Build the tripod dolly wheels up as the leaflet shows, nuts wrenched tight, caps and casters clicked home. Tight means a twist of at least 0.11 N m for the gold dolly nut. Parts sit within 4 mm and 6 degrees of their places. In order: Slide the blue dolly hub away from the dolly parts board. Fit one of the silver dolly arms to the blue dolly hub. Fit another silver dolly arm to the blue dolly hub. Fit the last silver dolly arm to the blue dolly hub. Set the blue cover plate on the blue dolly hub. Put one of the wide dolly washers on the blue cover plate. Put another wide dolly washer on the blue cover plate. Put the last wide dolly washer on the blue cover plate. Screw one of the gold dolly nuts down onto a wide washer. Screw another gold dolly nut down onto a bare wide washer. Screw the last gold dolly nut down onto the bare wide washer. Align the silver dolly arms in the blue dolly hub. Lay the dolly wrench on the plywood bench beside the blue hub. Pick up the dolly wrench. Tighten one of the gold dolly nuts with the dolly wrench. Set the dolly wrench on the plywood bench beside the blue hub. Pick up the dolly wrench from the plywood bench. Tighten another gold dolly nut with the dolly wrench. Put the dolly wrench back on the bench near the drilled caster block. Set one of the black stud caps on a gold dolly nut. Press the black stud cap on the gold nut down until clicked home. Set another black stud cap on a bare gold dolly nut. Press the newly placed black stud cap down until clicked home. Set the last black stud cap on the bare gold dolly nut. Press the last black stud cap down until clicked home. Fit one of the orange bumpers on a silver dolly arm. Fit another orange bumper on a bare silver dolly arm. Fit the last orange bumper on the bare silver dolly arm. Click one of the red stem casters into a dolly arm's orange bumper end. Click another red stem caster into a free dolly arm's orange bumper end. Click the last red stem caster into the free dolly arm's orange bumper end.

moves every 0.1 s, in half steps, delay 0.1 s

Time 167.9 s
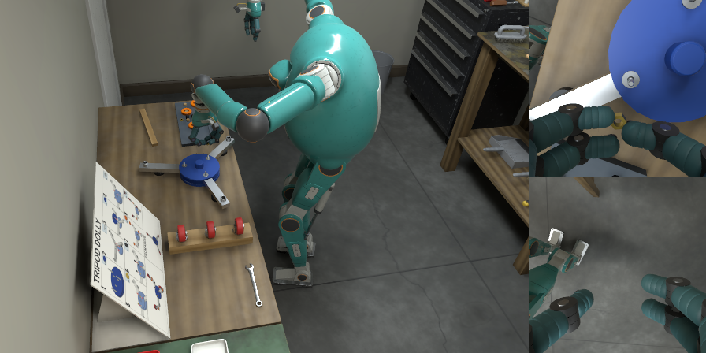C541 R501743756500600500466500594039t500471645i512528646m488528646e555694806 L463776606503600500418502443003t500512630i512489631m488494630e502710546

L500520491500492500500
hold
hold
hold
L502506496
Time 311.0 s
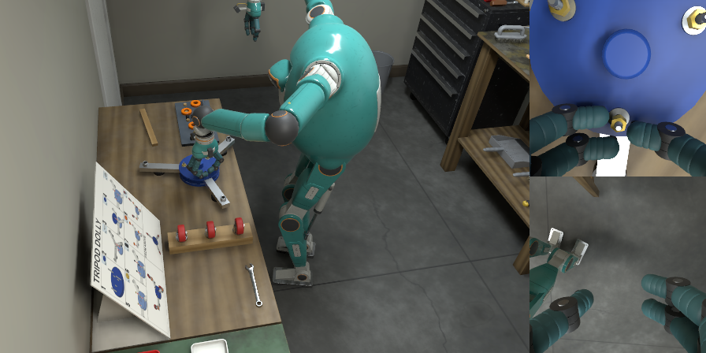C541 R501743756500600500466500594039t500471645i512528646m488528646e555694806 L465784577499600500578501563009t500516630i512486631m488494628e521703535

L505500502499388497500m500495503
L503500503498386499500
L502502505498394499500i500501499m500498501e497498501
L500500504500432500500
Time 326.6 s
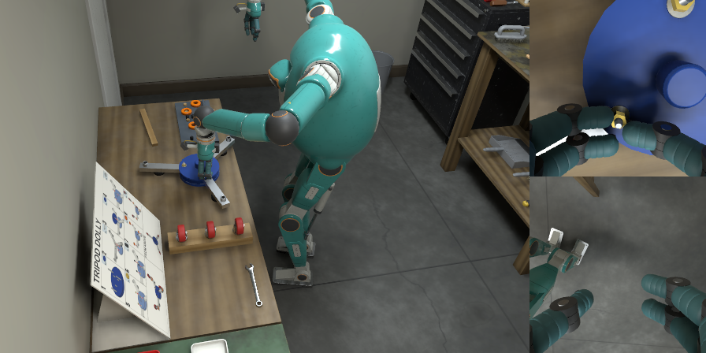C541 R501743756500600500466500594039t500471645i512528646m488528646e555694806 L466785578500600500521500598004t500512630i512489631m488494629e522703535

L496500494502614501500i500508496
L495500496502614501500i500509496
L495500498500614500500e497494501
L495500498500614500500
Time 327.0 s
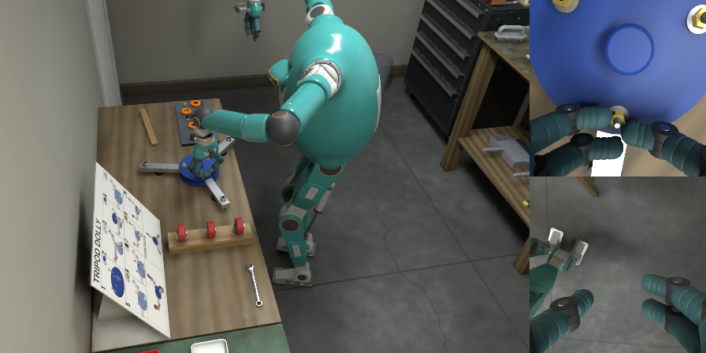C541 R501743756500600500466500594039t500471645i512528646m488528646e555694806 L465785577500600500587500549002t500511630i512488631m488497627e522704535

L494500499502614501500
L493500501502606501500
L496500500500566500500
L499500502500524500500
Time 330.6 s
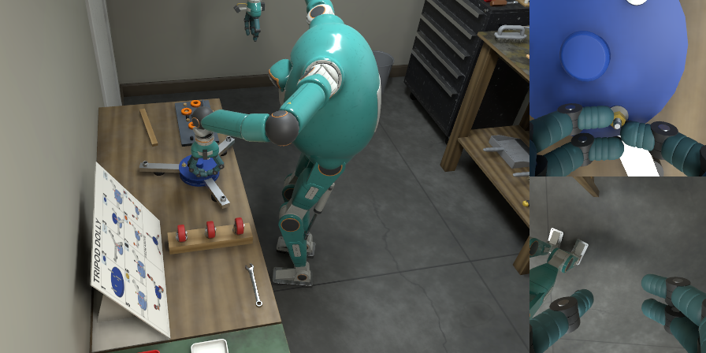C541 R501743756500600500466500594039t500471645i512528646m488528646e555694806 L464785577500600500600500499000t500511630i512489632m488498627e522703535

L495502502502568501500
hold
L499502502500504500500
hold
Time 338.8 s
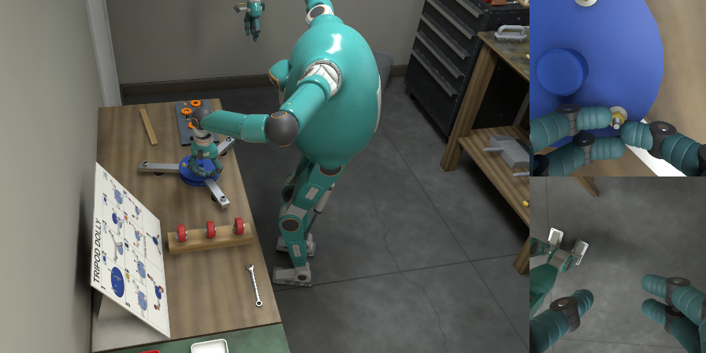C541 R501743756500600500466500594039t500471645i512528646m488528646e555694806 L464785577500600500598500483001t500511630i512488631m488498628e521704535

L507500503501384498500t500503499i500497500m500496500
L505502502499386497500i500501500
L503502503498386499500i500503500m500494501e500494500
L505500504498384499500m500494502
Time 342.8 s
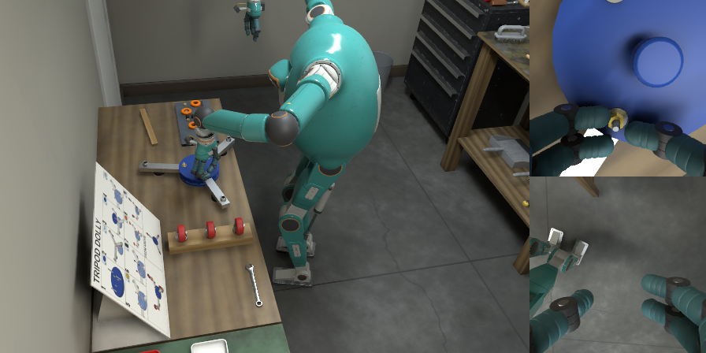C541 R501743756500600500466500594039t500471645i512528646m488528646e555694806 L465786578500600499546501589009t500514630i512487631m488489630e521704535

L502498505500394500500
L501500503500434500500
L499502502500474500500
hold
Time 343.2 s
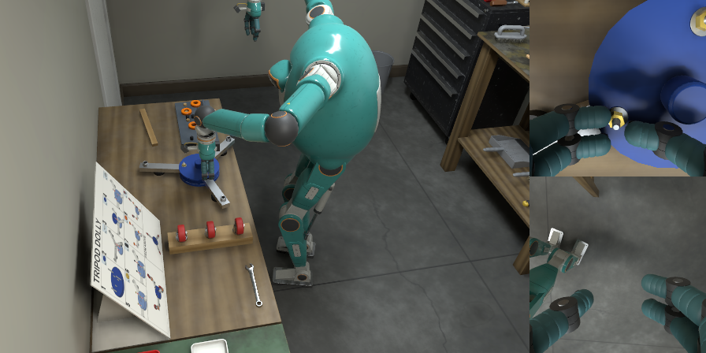C541 R501743756500600500466500594039t500471645i512528646m488528646e555694806 L466785579499600499486500599010t500514630i512487631m488488630e521704535

Li500501499
Lt500495499m500504500
L503500499501502498500t500495500
Lt500495500m500505500
L501500498501504498500t500501500m500505500
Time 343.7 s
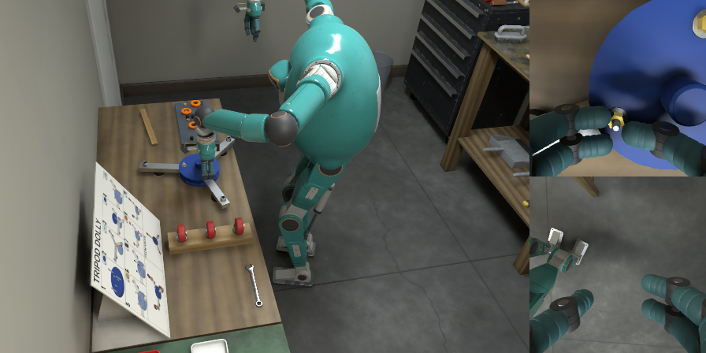C541 R501743756500600500466500594039t500471645i512528646m488528646e555694806 L466786579500600500486500599005t500511629i512487631m488490630e521704535

L502500496500512500500m500505500
L502500496500550500500t500498498i500502499m500501499
L500500496500590500500t500494496i500505498m500502498
L498500495500608500500t500491495i500506497m500503497
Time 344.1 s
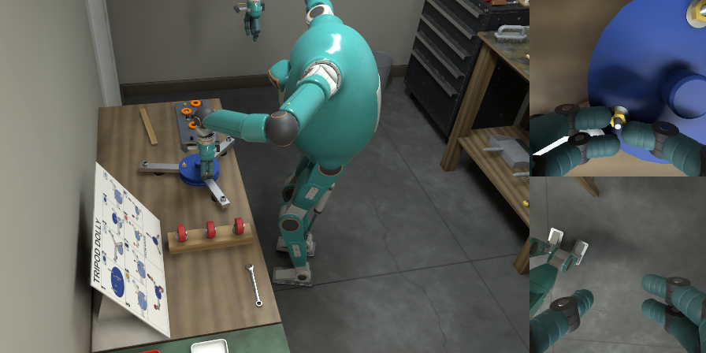C541 R501743756500600500466500594039t500471645i512528646m488528646e555694806 L466785578500600500503500600003t500511629i512487630m488495630e521704535

L496500494502614501500
L495500496502614501500t500493496i500507497e499492502
L494500495501614503500t500493496
L493500497501614503500i500509496
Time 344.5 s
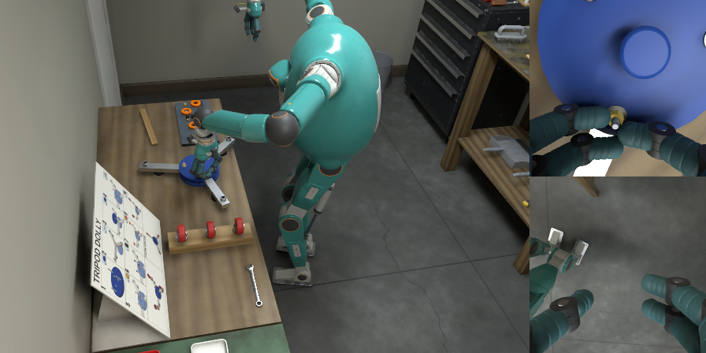C541 R501743756500600500466500594039t500471645i512528646m488528646e555694806 L466785577501600500575500566000t500509629i512487631m488497628e521703535

L492500499500614500500m500501500
L493500501500614500500
L492500503502606501500
L496500505502568501500
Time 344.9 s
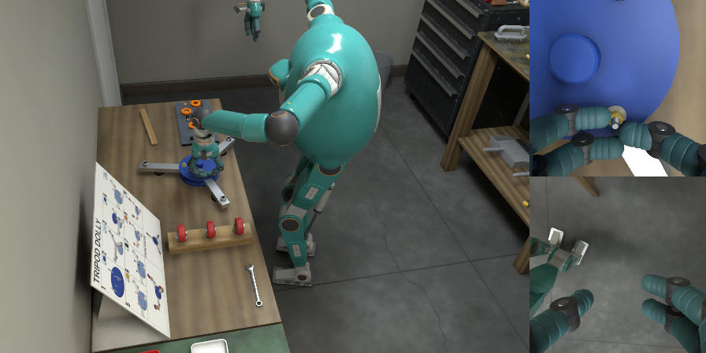C541 R501743756500600500466500594039t500471645i512528646m488528646e555694806 L464785576500600499599500489000t500509629i512487631m488498628e521704535

L498500504500526500500
hold
hold
L499500506502498501500t500494497i500506497
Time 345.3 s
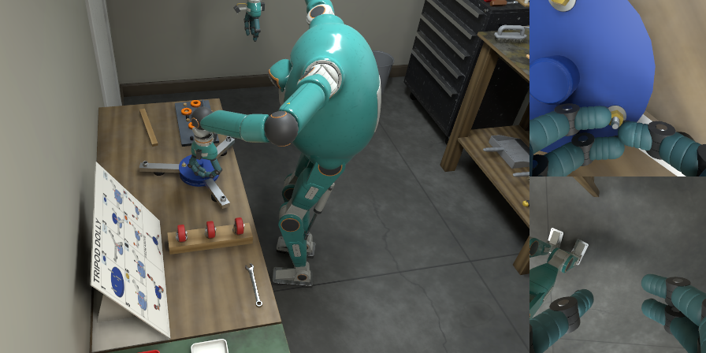C541 R501743756500600500466500594039t500471645i512528646m488528646e555694806 L464785576500600499591500459000t500509629i512487631m488498628e521704535

L499500506503488499500t500498499i500502499
L501500507501448498500t500501500i500499500m500499500
L504502506500408500500t500502500i500497500m500498500
L504502506500388500500t500503499i500496500m500496500
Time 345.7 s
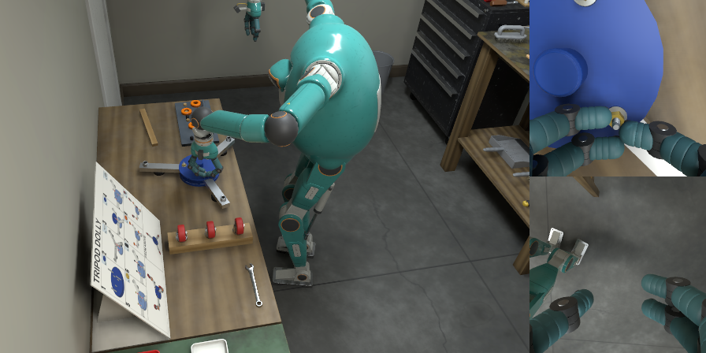C541 R501743756500600500466500594039t500471645i512528646m488528646e555694806 L464785577500600500599500483001t500510630i512487631m488497628e521704535

L505500504500384500500i500498500
L505500502498384499500t500502499i500502500
L505500502499386497500t500502500m500496501
L505500504501386498500m500495502e497492503
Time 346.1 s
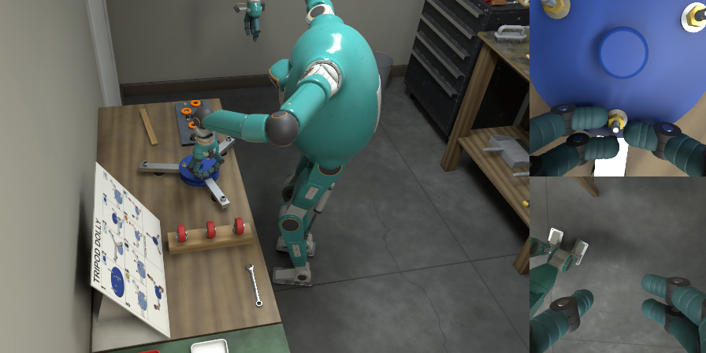C541 R501743756500600500466500594039t500471645i512528646m488528646e555694806 L465785577500600500578501562006t500513629i512485631m488494628e522704535

L502500505500384500500m500495502
L502500505498386499500
L502500505498392499500m500498501
L501502503500432500500
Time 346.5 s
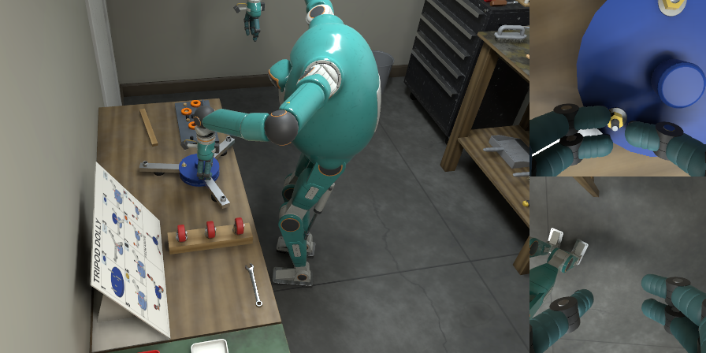C541 R500743756500600500466500594039t500471645i512528646m488528646e555694806 L465785578500600500516500599009t500514629i512487631m488489630e521703536

hold
L499500502500496500500
Li500501499
hold
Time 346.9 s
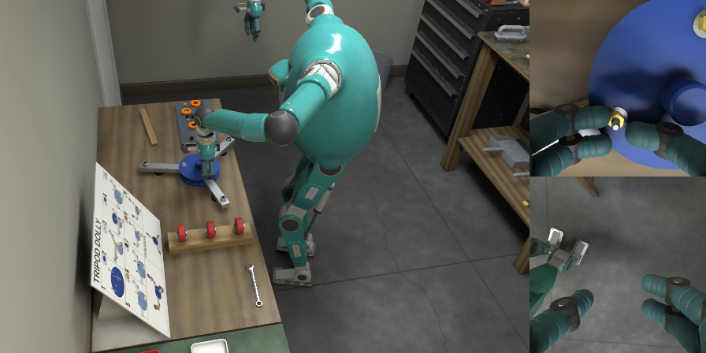C541 R501743756500600500466500594039t500471645i512528646m488528646e555694806 L466786579500600500485500599010t500514629i512486631m488489630e521704536

L500500500t500496500m500504500
L501500498500502500500t500495500
L502500496501504498500t500495500m500505500
L501500498501504498500t500496500m500505500
L501500498500512500500t500500499m500501500
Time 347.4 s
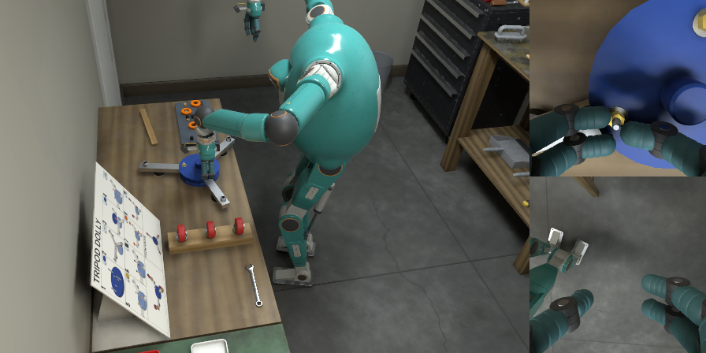C541 R501743756500600500466500594039t500471645i512528646m488528646e555694806 L466786579500600500487500599004t500510629i512487630m488492630e521703535

L500500496500550500500t500498498i500503499m500501499
L501500494500590500500t500495496i500505498m500502498
L499500493502608501500t500494495i500506497m500504497
L499500493502614501500t500493496
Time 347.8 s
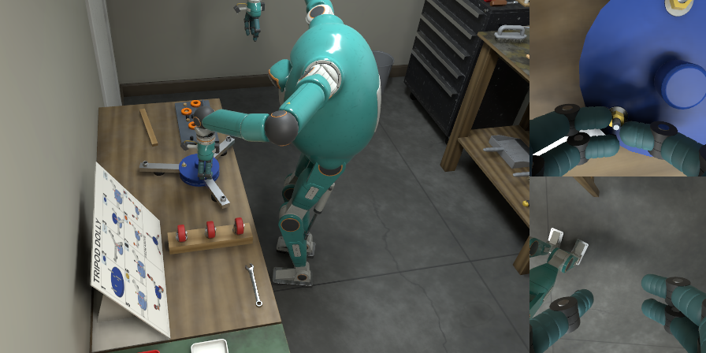C541 R501743756500600500466500594039t500471645i512528646m488528646e555694806 L466785578501600500522500598002t500510629i512487630m488494630e521704535

L496500494501614503500t500493496i500507498m500503499
L495500496501614503500i500507497
L493500497500614500500t500493496
L492500499500614500500i500508497m500501500
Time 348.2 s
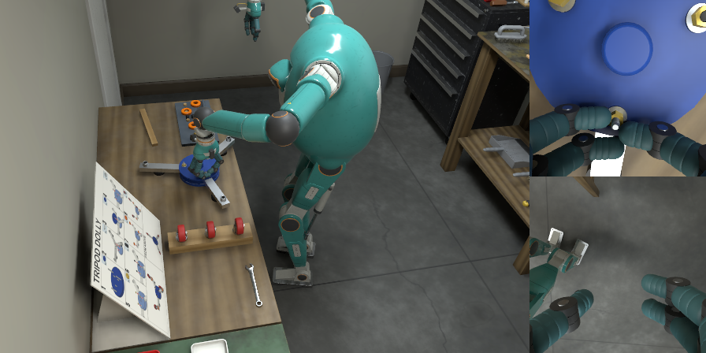C541 R501743756500600500466500594039t500471645i512528646m488528646e555694806 L465785577500600500587500549000t500509629i512487631m488498628e522704535

L493500501502614501500t500492496e497498501
L493500501502606501500
L495500502500568500500
L498500504500524500500t500492495i500509496m500502500
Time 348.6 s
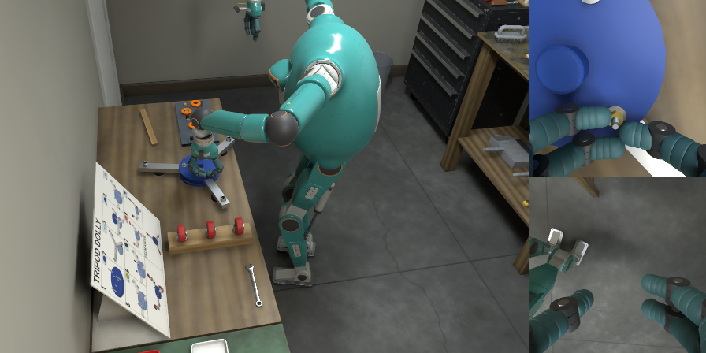C541 R501743756500600500466500594039t500471645i512528646m488528646e555694806 L464785576500600500595500469000t500509630i512487631m488498628e521704535

hold
hold
L498502504t500496498i500505498m500500499
L498502504502488501500t500500499i500501500m500499500
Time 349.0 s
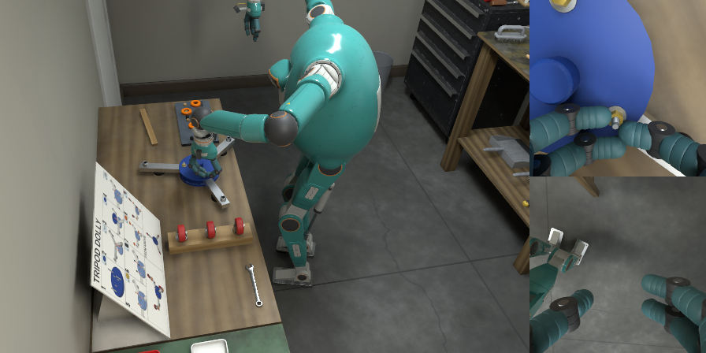C541 R501743756500600500466500594039t500471645i512528646m488528646e555694806 L464785576500600500591500459000t500509630i512487631m488499629e521704536

L500502504500448500500t500502500i500498500m500498500
L503502503500408500500t500503500i500496500m500496500
L505502502500388500500t500504500i500495500m500495500
L505500502498386499500i500498500
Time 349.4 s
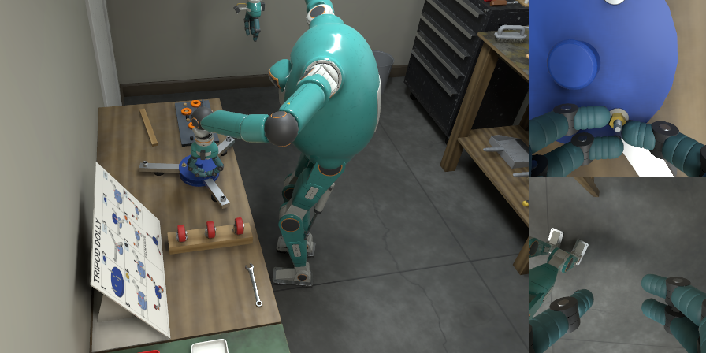C541 R501743756500600500466500594039t500471645i512528646m488528646e555694806 L464785577500600500600500504004t500512630i512485631m488496628e521704535

L505500502498386499500i500502500
L505500504500386500500m500495501
L505500504500386500500m500494502e497494503
L505500504501386498500
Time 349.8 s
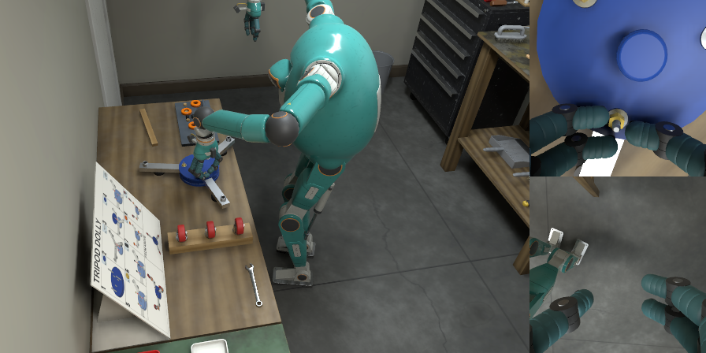C541 R501743756500600500466500594039t500471645i512528646m488528646e555694806 L465785578499600500564501577009t500514630i512486631m488492629e522704535

L502500505500386500500i500501499
L500500504498392499500
L500502504498432499500
L499500502500474500500
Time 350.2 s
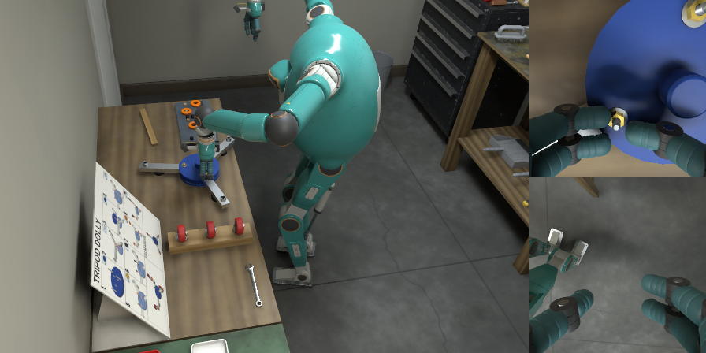C541 R501743756500600500466500594039t500471645i512528646m488528646e555694806 L466786579500600500490500600010t500514630i512487631m488488630e521704535

hold
hold
L501500498t500495499i500504500m500504500
L503502497501502498500t500494499i500505500
L503502499501504498500i500505500m500505500
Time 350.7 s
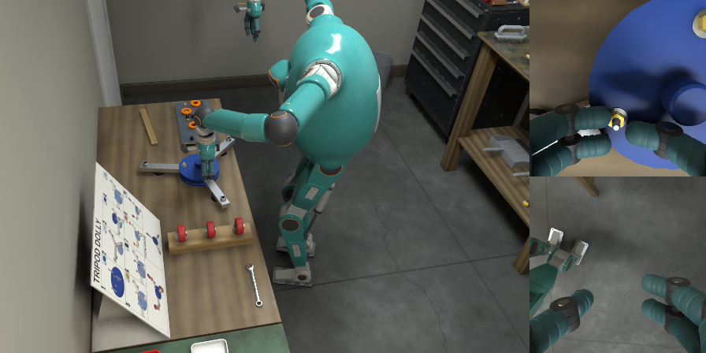C541 R501743756500600500466500594039t500471645i512528646m488528646e555694806 L466785579500600500486500599009t500514630i512487630m488488630e521704535

L501500498500512500500t500501500i500499500m500505500
L502502496500550500500t500500499i500501499m500502500
L500502496500590500500t500497498i500503498m500501499
L498500495500610500500t500494497i500506498m500502498
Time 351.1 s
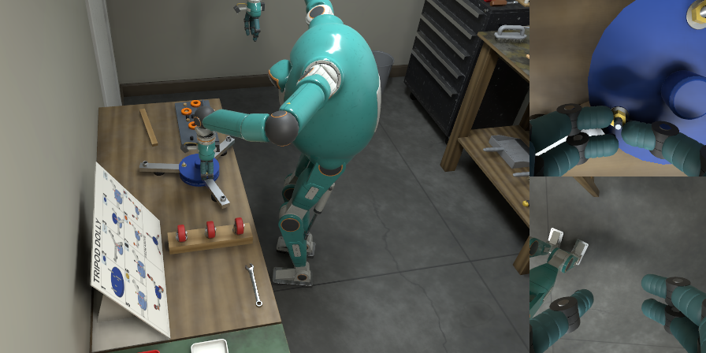C541 R501743756500600500466500594039t500471645i512528646m488528646e555694806 L466786578500600500503500600004t500512630i512488631m488494630e521704535

L497500497502612501500t500492496i500508497m500503497
L495500496502614501500t500493496i500508496
L495500498502614501500i500510496m500503499
L494500499502612501500e494496504
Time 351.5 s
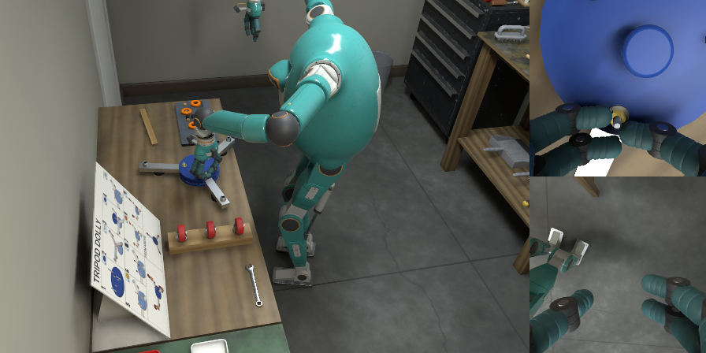C541 R501743756500600500466500594039t500471645i512528646m488528646e555694806 L465786577500600500575500566001t500510630i512488631m488496628e522704535

L495500502502614501500i500510495
L495500502501616503500t500493495
L496502505502608501500
L498500504500566500500
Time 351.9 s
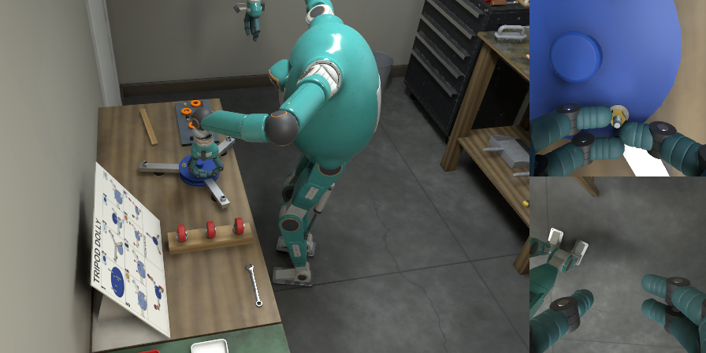C541 R500743756500600500466500594039t500471645i512528646m488528646e555694806 L464785576500600500599500488000t500510630i512488632m488498628e521703535

L500500504500526500500
hold
hold
L503500503500496500500t500494497i500508496
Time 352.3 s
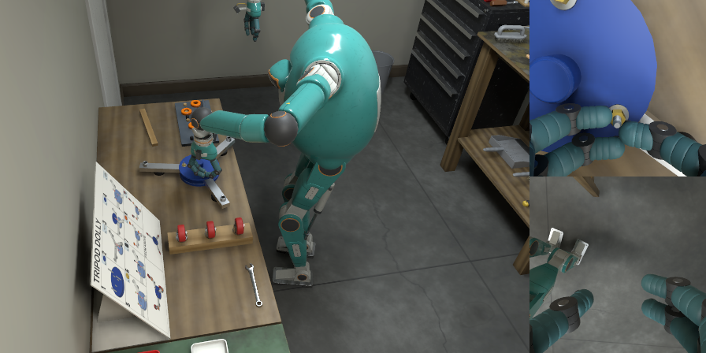C541 R500743756500600500466500594039t500471645i512528646m488528646e555694806 L464786576500600500591500459000t500510630i512488632m488498628e521704535

L504500506501486498500t500498499i500503499
L506500505501448498500t500501500i500499500m500499500
L506502505501408498500t500503500i500498500m500498500
L507502503498388499500t500504500i500496500m500496500
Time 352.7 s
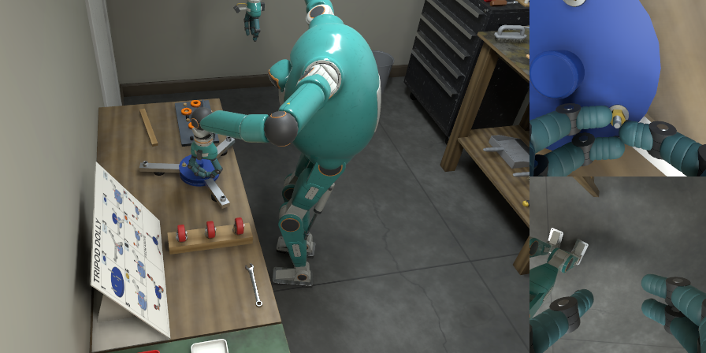C541 R500743755500600500466500594039t500471645i512528646m488528646e555694806 L464785577500600500597500474000t500510630i512487632m488498628e521704535

L505500502498386499500m500496500
L505500502498386499500i500497500
L505500502500384500500i500498500
L503500503500384500500i500500499m500496501
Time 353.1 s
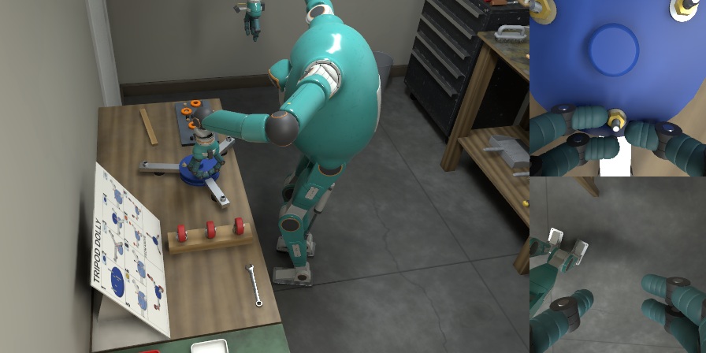C541 R501743756500600500466500594039t500471645i512528646m488528646e555694806 L465786577500600500584500554008t500514630i512484632m488494628e522704535

L502500505498384499500i500503500m500495502e497494501
L502500505499386497500i500503499m500495502
L500500504500394500500
L499498502500432500500i500502499m500498501
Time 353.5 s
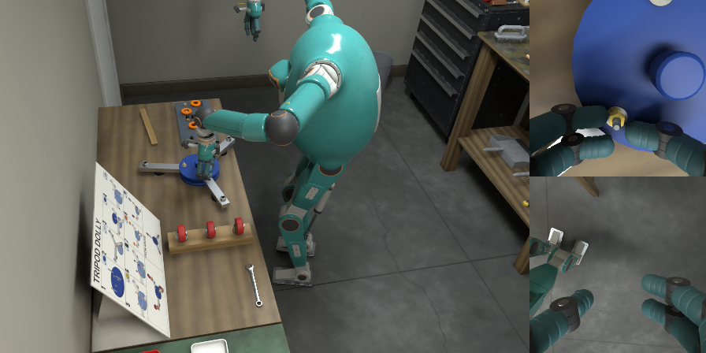C541 R501743756500600500466500594039t500471645i512528646m488528646e555694806 L466786578500600500515500599010t500514630i512485631m488490629e521703535

L499500502500474500500i500501500
Lm500499501
hold
Lt500495500i500504500m500504501
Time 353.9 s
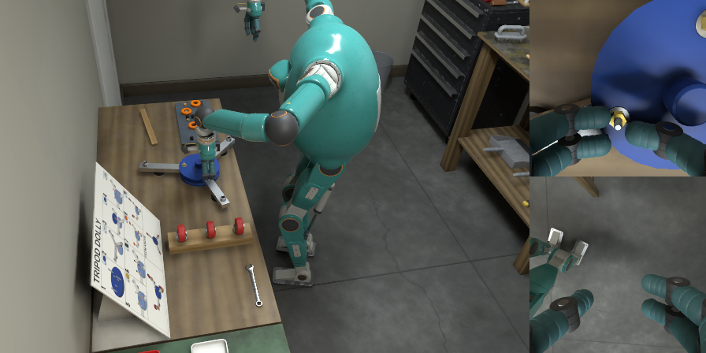C541 R501743756500600500466500594039t500471645i512528646m488528646e555694806 L466786579500600500484500599010t500514630i512487631m488488630e521703535

L501500498500502500500i500505500m500505500
Lt500495500i500505500m500505500
L499500497500504500500t500500499i500500499m500506499
L499502497500512500500t500498498i500503498m500501499
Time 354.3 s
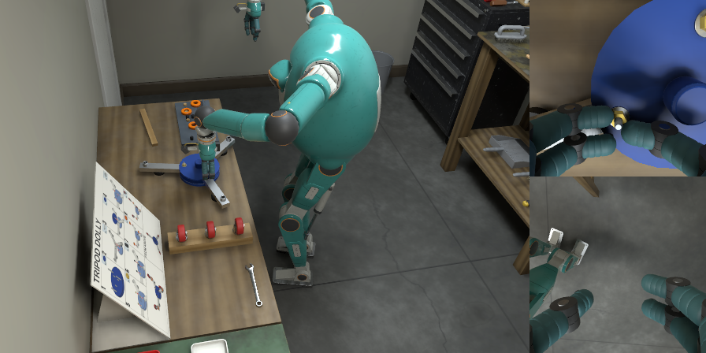C541 R501743756500600500466500594039t500471645i512528646m488528646e555694806 L466785579500600500486500599004t500511631i512489632m488492631e521703535

L499502497500540500500t500495496i500505497m500502498
L500500496500572500500t500494496m500501498
L500500496500590500500t500496497i500503498m500500499
L499500493500592500500i500504498
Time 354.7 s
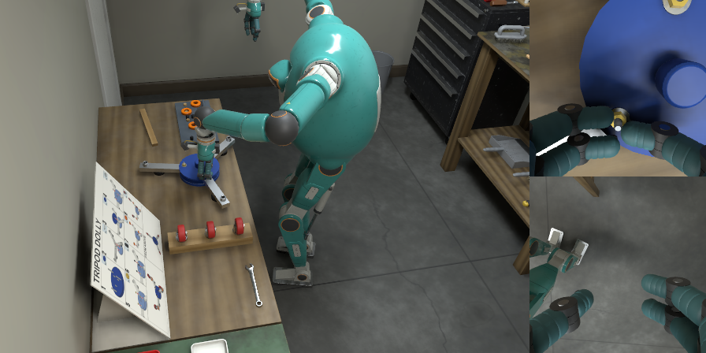C541 R501743756500600500466500594039t500471645i512528646m488528646e555694806 L466786578500600500523500597002t500511630i512489631m488495629e521703535

L498500495502592501500t500496497
L498498495502586501500t500495497i500505498m500501500
L499498497500554500500t500494497i500506497m500502499
L498500499
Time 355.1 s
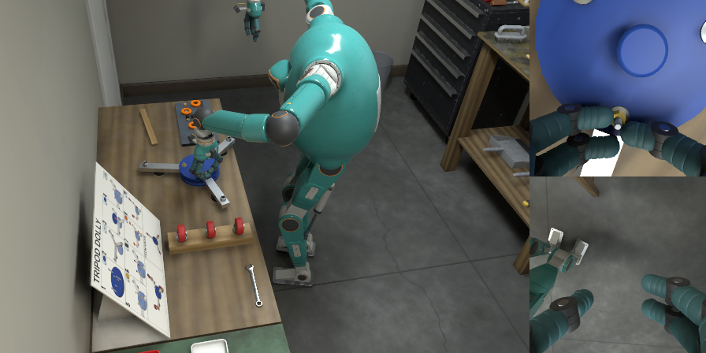C541 R501743756500600500466500594039t500471645i512528646m488528646e555694806 L465785577500600500576500565002t500511629i512489631m488495629e522704535

Lt500493496i500508496m500502499
Lm500502499
Lt500494497i500507497
Lt500498499i500502499m500499500
L498500499499490502500t500501500i500499500
L499500502499460502500t500503500i500498500m500496501
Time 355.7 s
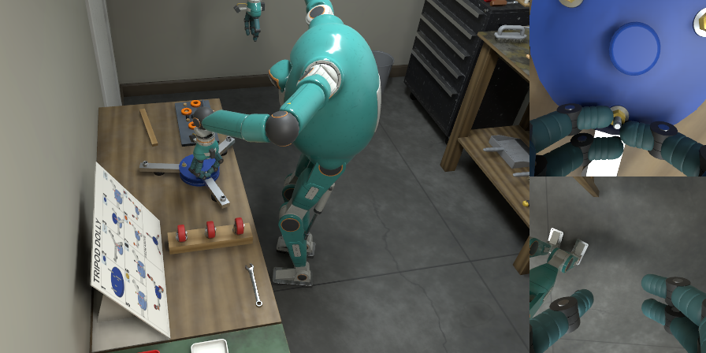C541 R501743756500600500466500594039t500471645i512528646m488528646e555694806 L465785577500600500578500563001t500510630i512488631m488497627e522704535

L501502503500434500500t500503500i500496500m500496501
L501502503500450500500i500498500m500497500
L500500500500480500500m500495501
Li500501500m500495502
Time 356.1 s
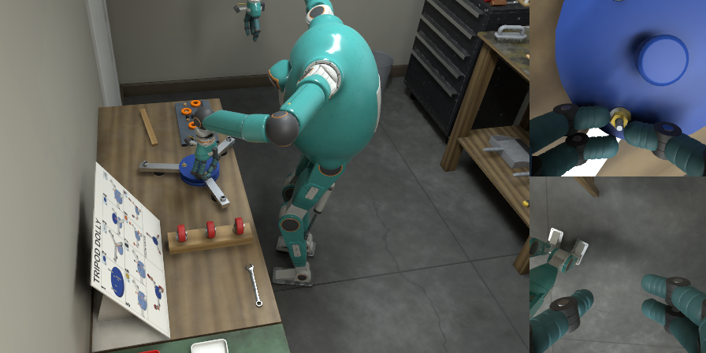C541 R501743756500600500466500594039t500471645i512528646m488528646e555694806 L465786577500600500553501585007t500513630i512486631m488493628e522704535

Li500501499
L502498501t500504500i500498499m500494501
L502484501t500512501i500489500m500487501
L500468500t500516501i500485500m500483500
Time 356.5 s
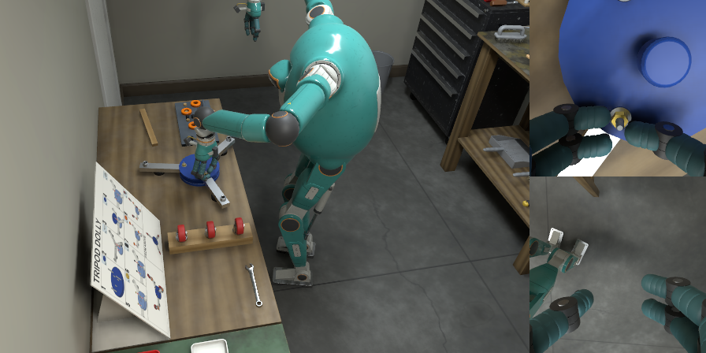C541 R501743756500600500466500594039t500471645i512528646m488528646e555694806 L465785577500600500552500586010t500514630i512486631m488488630e522704535

L500448500
L498434504500504500500m500492500
L488428517500516500500
L478428534501528498500e473496512
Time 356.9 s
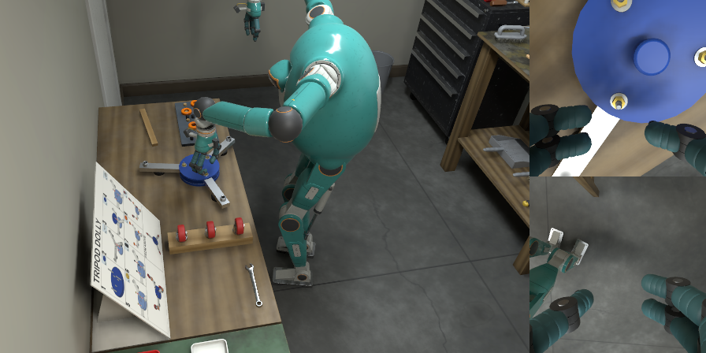C541 R501743756500600500466500594039t500471645i512528646m488528646e555694806 L465775578499600500552501585040t500529630i512472631m488472630e524699535

L472438544501534498500t500500499
L470448548500538500500
L470454548500540500500
L471454546500538500500
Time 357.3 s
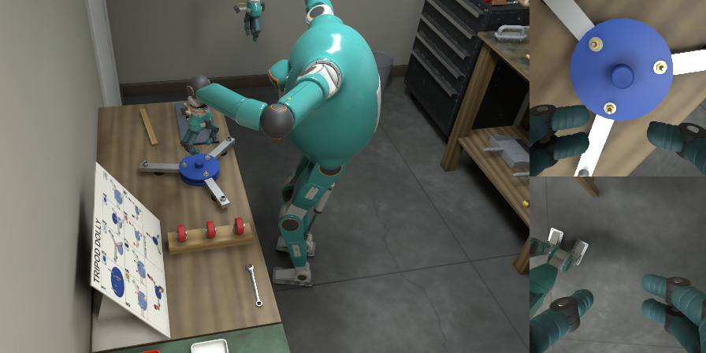C541 R500743756500600500466500594039t500471645i512528646m488528646e555694806 L460762586500600500571500570042t500530630i512471631m488471630e516700538

L476462540500530500500
L483472529500524500500
L491484516
L498494505500504500500
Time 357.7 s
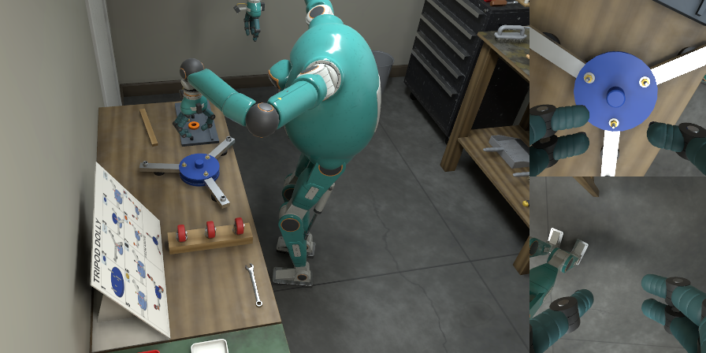C541 R500743756500600500466500594039t500471645i512528646m488528646e555694806 L455753595500600500586500552042t500530629i512471631m488471630e507702543

L500500500
hold
hold
hold
L510508513500510500500
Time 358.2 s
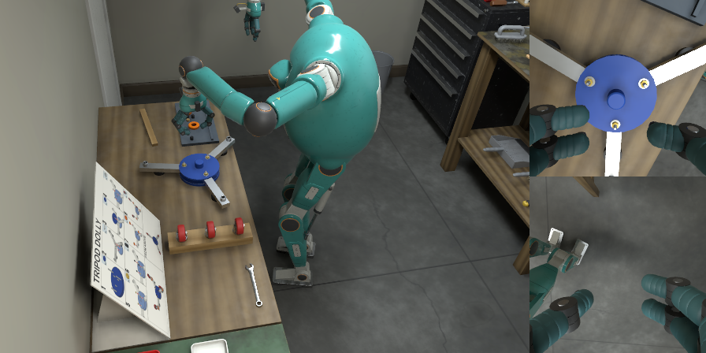C541 R501743756500600500466500594039t500471645i512528646m488528646e555694806 L454753595500600500586500550042t500530629i512471631m488471630e507703543

L521518527500524500500
L534530546500540500500
L546538560500552500500
L552544569500560500500
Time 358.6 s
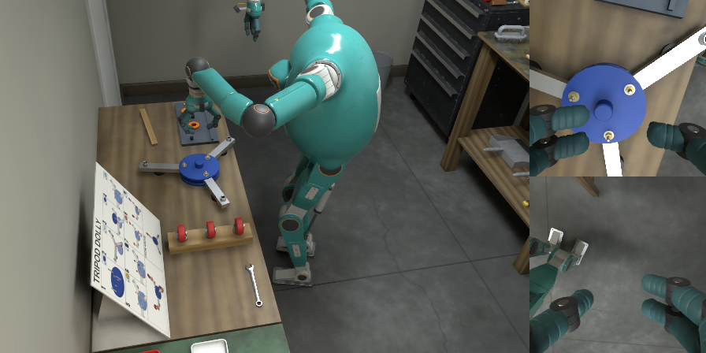C541 R501743756500600500466500594039t500471645i512528646m488528646e555694806 L460757602500600500595500530042t500530629i512471631m488471630e505704544

L557548574501564498500e471526522
L558548576501566498500
L554546575500564500500
L552552569500560500500
